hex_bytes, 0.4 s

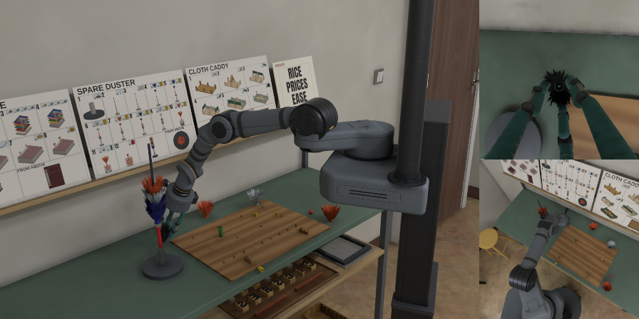R -311 829 1532, -40 88 24, 7 -23 97, 42. Base. Camera 888, -1 35 94, 100 4 0

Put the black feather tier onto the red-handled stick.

76377D5E781577B83FB2B800800800
